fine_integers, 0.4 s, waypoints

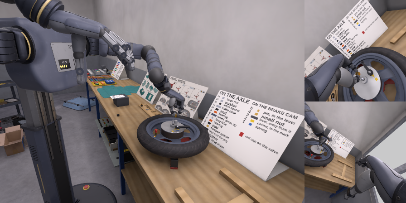R 470 -242 459, 21 15 -97, 79 55 26, 96, tips 15 -11 124, 21 103 125, 4 105 126, -13 105 122, -28 103 103. L 572 189 189, 0 0 -100, -83 -56 0, 2, tips 15 -34 124, 16 -58 125, 7 -45 62, -10 -42 56, -22 -42 51. Base. Camera 694 -568 523, -29 89 -34, 95 32 2
46999,-24151,45875,13853,26604,3456,9600,1520,-1056,12355,2091,10303,12513,374,10481,12557,-1276,10502,12170,-2764,10315,10292,57207,18866,18855,27716,-14779,-54,212,1495,-3426,12356,1581,-5799,12533,670,-4476,6238,-990,-4205,5612,-2222,-4204,5054,0,0,0

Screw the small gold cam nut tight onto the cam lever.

46924,-24120,45968,13847,26610,3466,9600,1517,-1092,12318,2116,10419,12467,446,10481,12563,-1272,10587,12165,-2744,10278,10311,58192,17399,16951,27695,-14842,10,49,1577,-4039,12152,1665,-5146,12278,666,-4475,6224,-999,-4221,5603,-2160,-4114,5110,5,7,2
